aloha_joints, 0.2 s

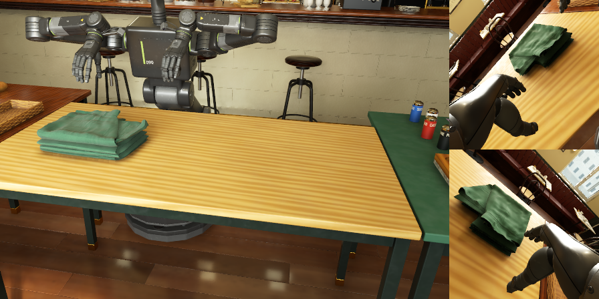R joints 116 49 -83 132 66 -90 81, 463 -142 947, 12 0 -99, 99 1 12, 96, tips 15 -12 123, 21 104 125, 4 106 125, -12 107 122, -28 104 102. L joints 133 57 -92 141 85 -80 71, 379 148 953, 0 0 -100, -96 26 0, 69, tips 15 -5 124, 21 -89 126, 4 -89 125, -12 -89 121, -28 -92 108. Torso joints 159. Base. Camera 1833 603 1339, -90 -15 -42, -17 98 2
[2.315, 1.000, -1.599, 2.465, 1.481, -1.388, 1.247, 0.72, 0.015, -0.005, 0.124, 0.021, -0.089, 0.126, 0.004, -0.089, 0.125, -0.012, -0.089, 0.121, -0.028, -0.092, 0.108, 2.033, 0.851, -1.457, 2.304, 1.147, -1.579, 1.421, 1.00, 0.015, -0.012, 0.123, 0.021, 0.104, 0.125, 0.004, 0.106, 0.125, -0.012, 0.107, 0.122, -0.028, 0.104, 0.102, 0.159, 0.000, 0.000, 0.000]

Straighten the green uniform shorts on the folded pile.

[2.315, 0.999, -1.599, 2.465, 1.481, -1.389, 1.248, 0.72, 0.015, -0.005, 0.124, 0.021, -0.088, 0.125, 0.004, -0.088, 0.125, -0.012, -0.090, 0.121, -0.028, -0.092, 0.108, 2.054, 0.891, -1.422, 2.333, 1.232, -1.594, 1.390, 1.00, 0.015, -0.012, 0.123, 0.021, 0.106, 0.124, 0.004, 0.106, 0.125, -0.012, 0.106, 0.122, -0.028, 0.104, 0.102, 0.159, 0.000, 0.000, 0.000]
